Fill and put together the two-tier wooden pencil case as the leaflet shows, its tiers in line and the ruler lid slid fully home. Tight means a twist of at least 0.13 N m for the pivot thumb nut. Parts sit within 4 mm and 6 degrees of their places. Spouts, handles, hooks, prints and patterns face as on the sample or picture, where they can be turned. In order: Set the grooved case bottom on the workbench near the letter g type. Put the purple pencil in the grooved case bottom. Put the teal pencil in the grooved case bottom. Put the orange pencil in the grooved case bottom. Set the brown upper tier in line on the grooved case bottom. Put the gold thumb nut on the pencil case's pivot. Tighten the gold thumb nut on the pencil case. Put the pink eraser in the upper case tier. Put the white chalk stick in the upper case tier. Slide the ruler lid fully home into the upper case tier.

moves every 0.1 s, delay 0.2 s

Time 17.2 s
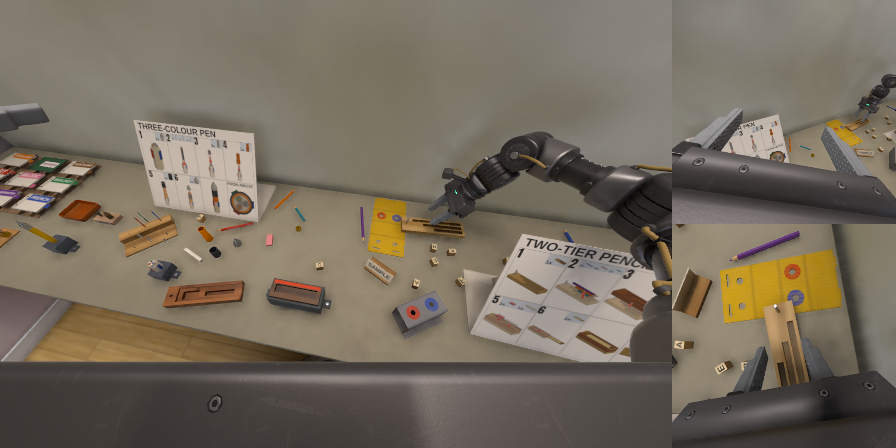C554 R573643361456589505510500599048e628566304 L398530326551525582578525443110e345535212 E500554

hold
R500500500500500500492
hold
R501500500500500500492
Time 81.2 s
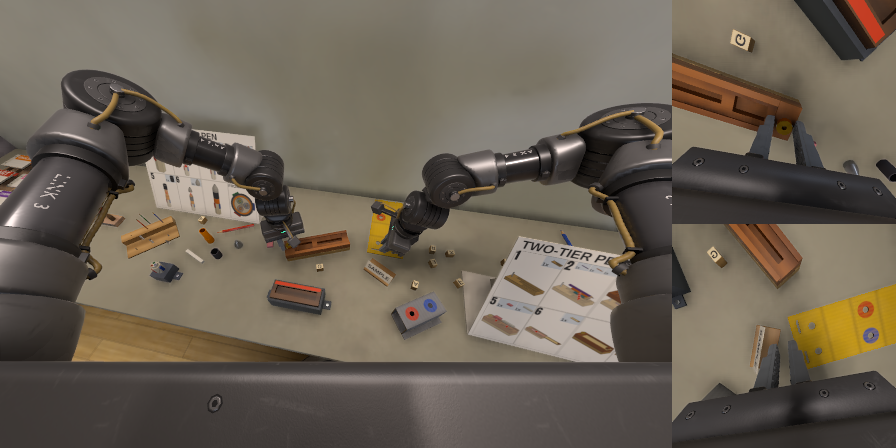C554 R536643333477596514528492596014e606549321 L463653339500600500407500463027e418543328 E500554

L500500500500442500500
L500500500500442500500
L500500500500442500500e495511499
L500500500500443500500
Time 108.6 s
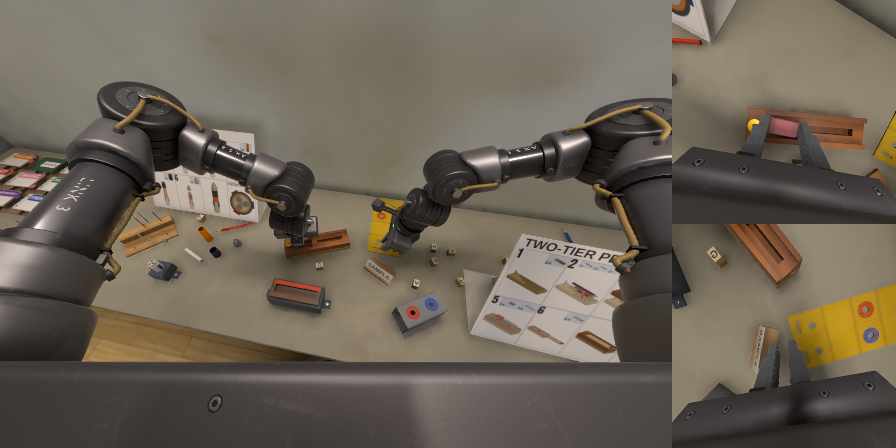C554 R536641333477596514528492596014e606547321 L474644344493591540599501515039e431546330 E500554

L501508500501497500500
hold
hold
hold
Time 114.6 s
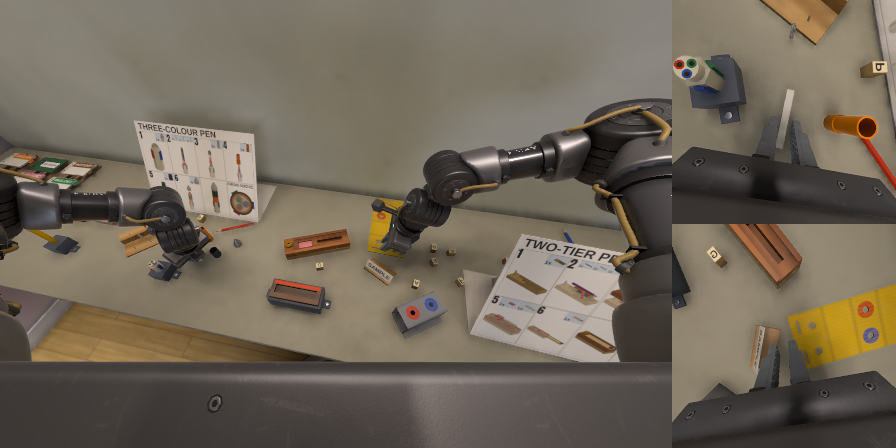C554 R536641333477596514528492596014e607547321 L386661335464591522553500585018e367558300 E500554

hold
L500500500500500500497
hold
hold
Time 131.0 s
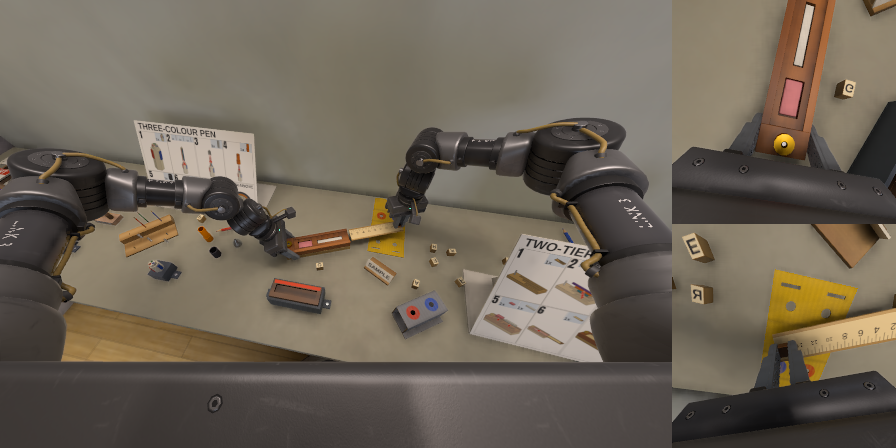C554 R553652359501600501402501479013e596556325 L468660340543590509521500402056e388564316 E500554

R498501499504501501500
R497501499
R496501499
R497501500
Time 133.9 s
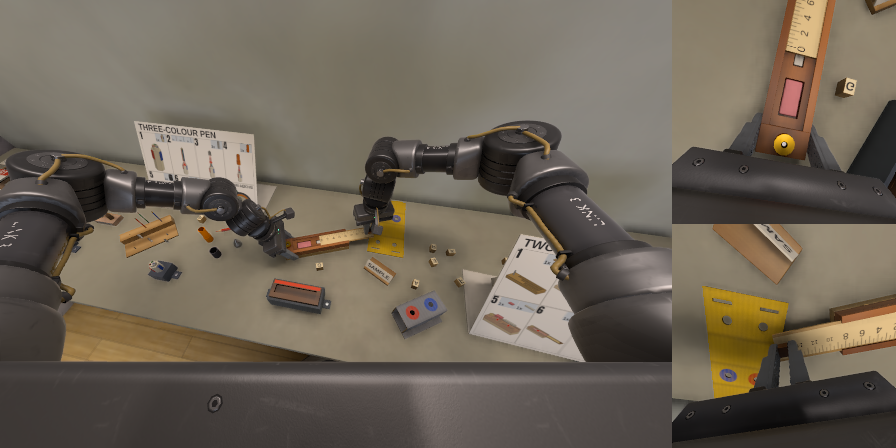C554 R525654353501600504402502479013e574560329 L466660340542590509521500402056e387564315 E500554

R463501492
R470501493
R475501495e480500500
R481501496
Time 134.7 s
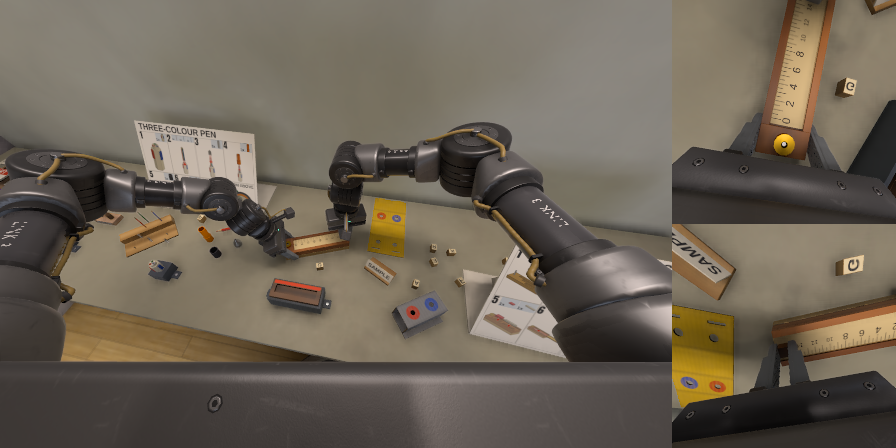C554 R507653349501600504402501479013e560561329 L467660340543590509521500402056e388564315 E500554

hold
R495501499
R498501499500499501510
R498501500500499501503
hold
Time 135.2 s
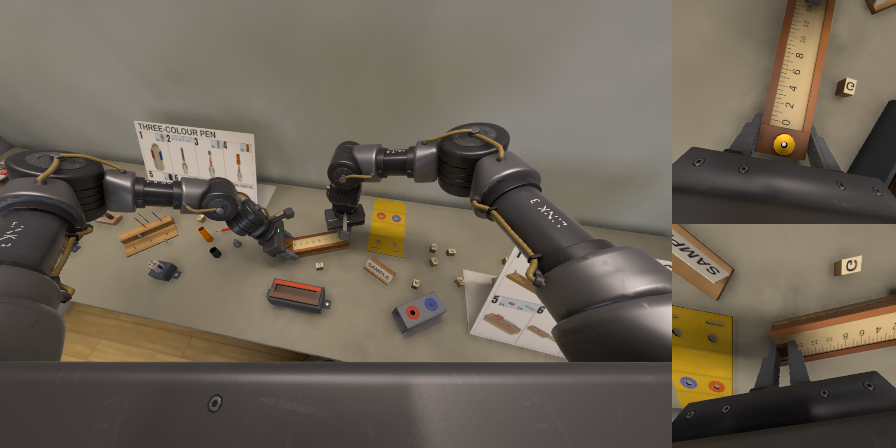C554 R507653349501600504402502479013e559561329 L467660340543590509521500402056e387564315 E500554

hold
R498501499500500501500
hold
hold
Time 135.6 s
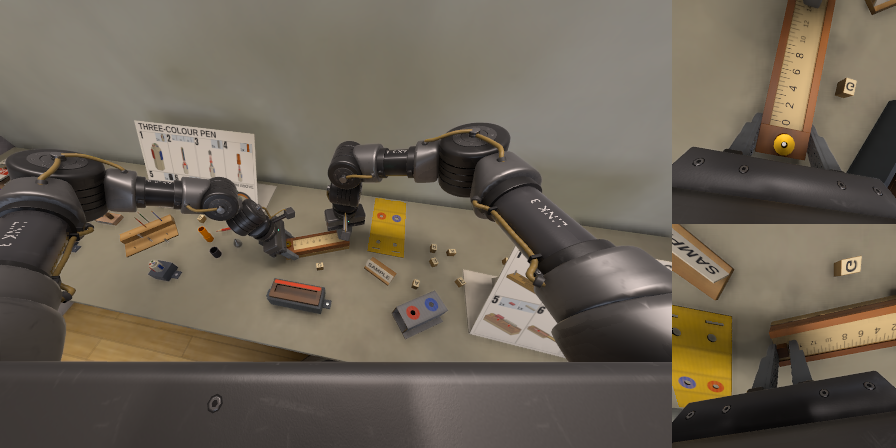C554 R507653349500600504402501479016e560561329 L467660340543590509521500402056e388564315 E500554

R499498499
R499496499
R499491500
R500485500 L502500500500500500524
R506475502
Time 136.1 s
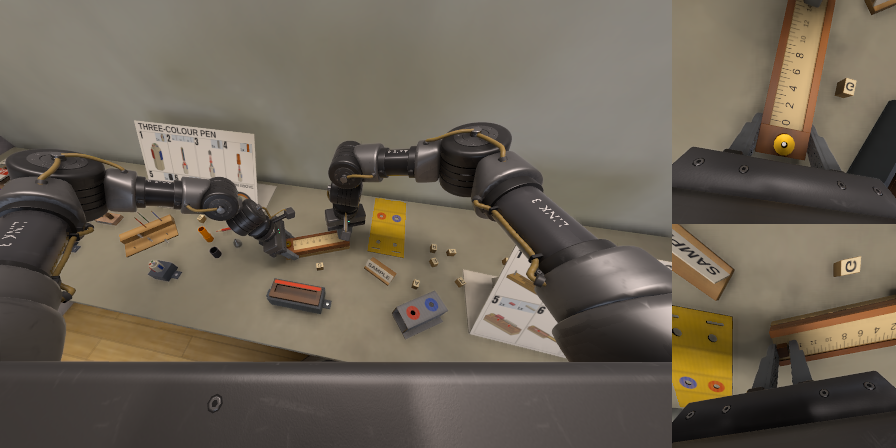C554 R507653349500600504402501479016e560560329 L467660340543590509521500402056e388564315 E500554

R515468504500500501540e518472503
R526466506500500500540e524463503
R532467506500500500540e529463500
R528473505500500500540e524471498
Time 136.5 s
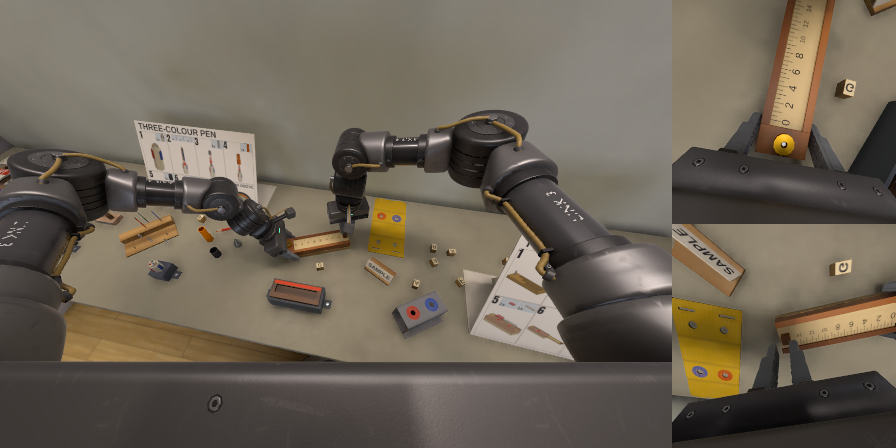C554 R511642350499600504402500479016e567550330 L468660340543590509521500402077e389564316 E500554

R519481504499500500529e516482498 L500499500
R509492502 L500496500
R503497501 L500490500
L499481500
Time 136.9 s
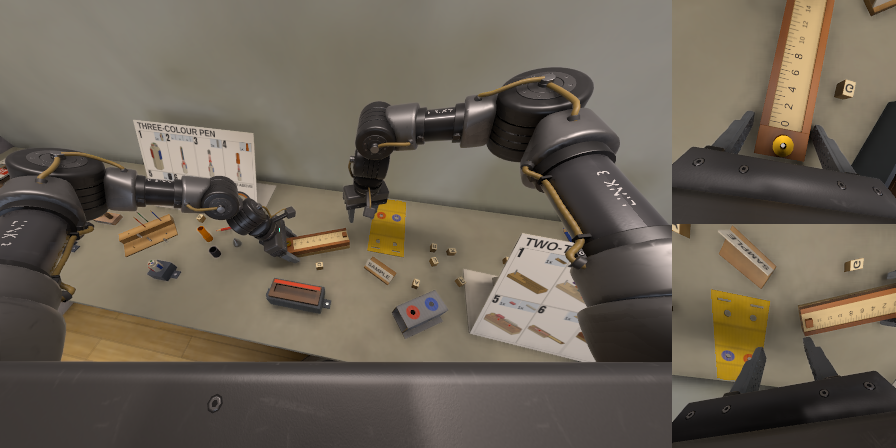C554 R520632352499600504402500479060e574541329 L467659340543590509521500402080e388564316 E500554

L497471500e493477499
L491465498
L483462496
L474463494
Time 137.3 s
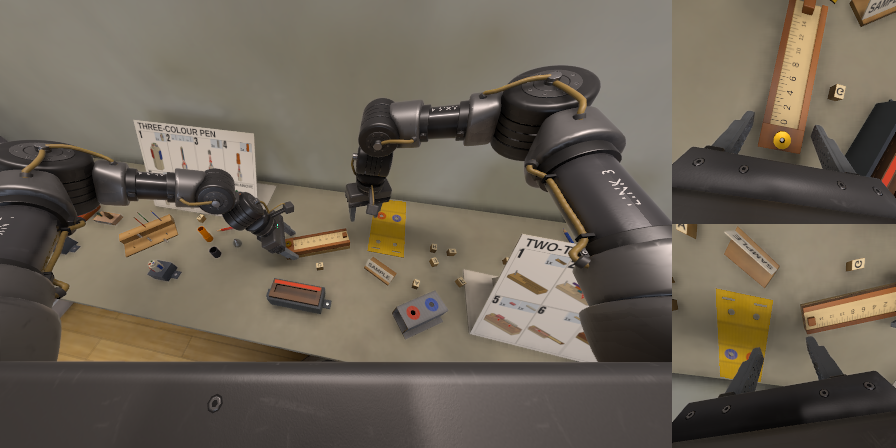C554 R521632352499600503402500479060e574541329 L467651340543590509521500402080e385556315 E500554

L469464493
L474473494
L483482496
L492491498
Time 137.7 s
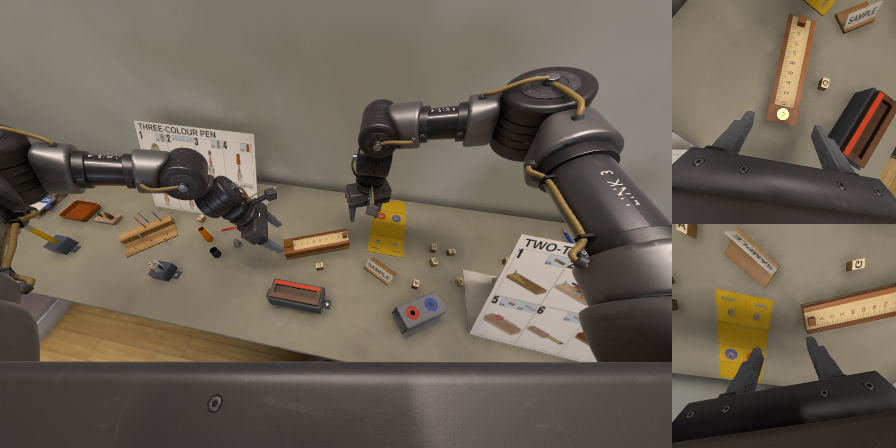C554 R521632352500600503402500479060e574541329 L456636338543590509521500402080e374546307 E500554

hold
hold
hold
hold
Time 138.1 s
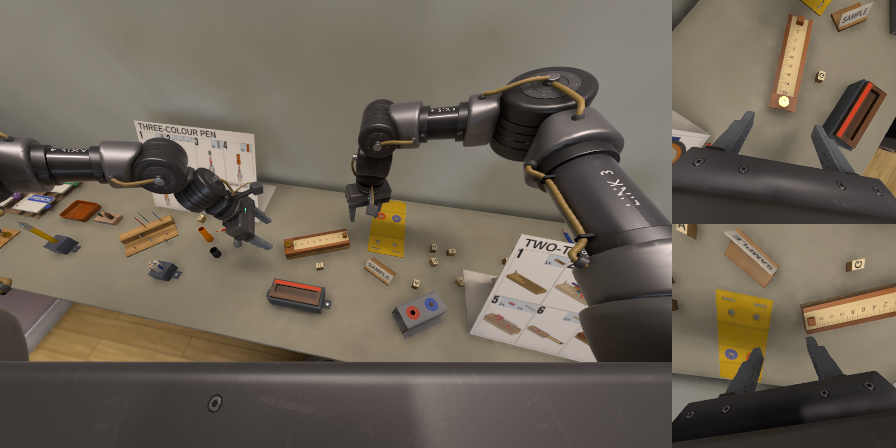C554 R521632352500600504402500479060e574541329 L453632337543590509521500402080e372545305 E500554

hold
hold
hold
hold
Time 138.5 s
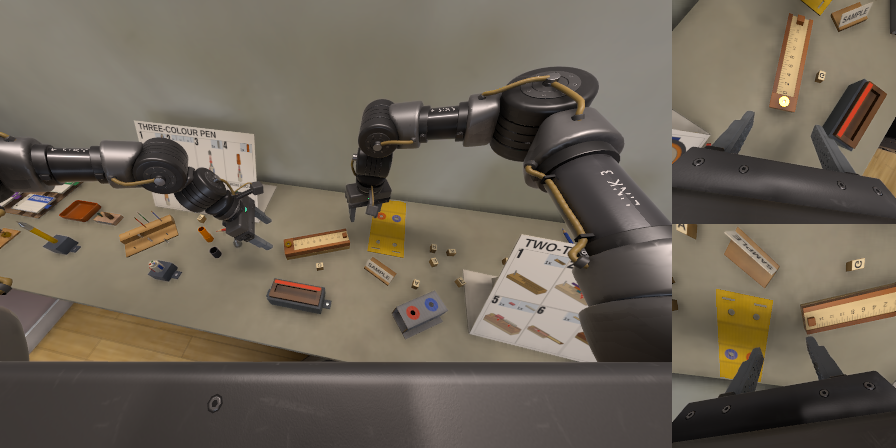C554 R521632352500600504402500479060e574541329 L453632337543590509521500402080e372545306 E500554

hold
hold
hold
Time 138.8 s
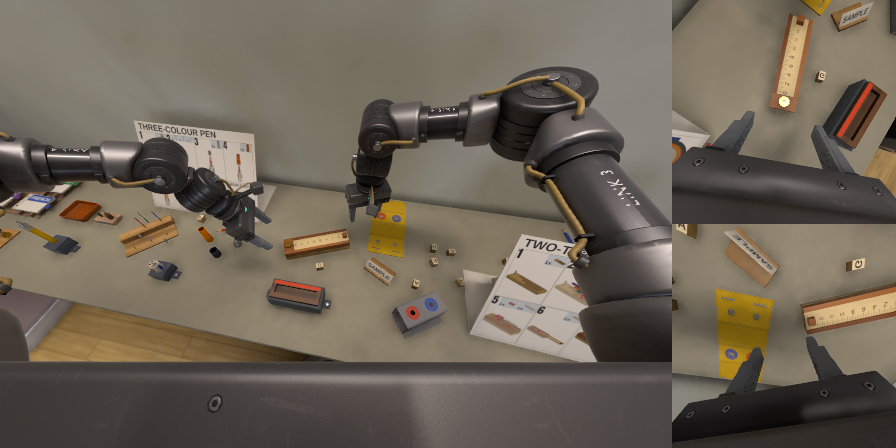C554 R521632352500600504402500479060e574541329 L453633337543590509521500402080e372545305 E500554

hold
hold
R500500500
done
